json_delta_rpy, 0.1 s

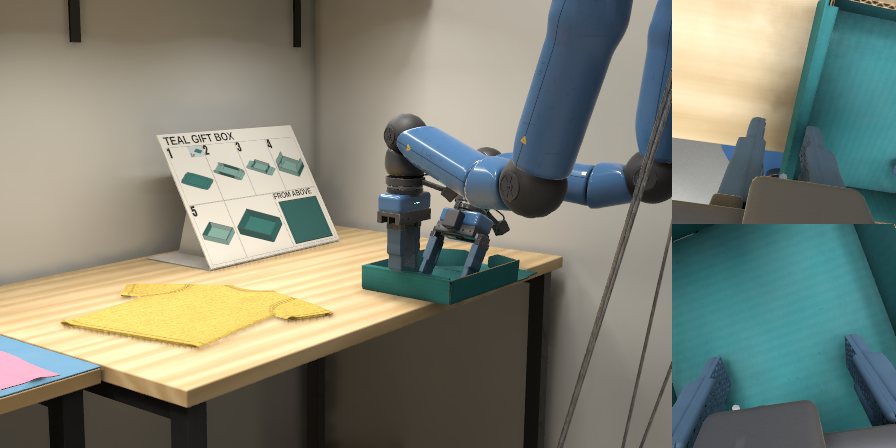R 455 -129 20, 14 46 -88, 96 -29 0, 93. L 469 24 67, 1 0 -100, -14 -99 0, 30. Base. Camera -302 1498 414, 52 -84 -17, -85 -53 0

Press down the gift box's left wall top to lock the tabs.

{"right": {"grip": 1.00}, "left": {"position": {"x": 0.0, "y": 0.4, "z": -2.6}}}
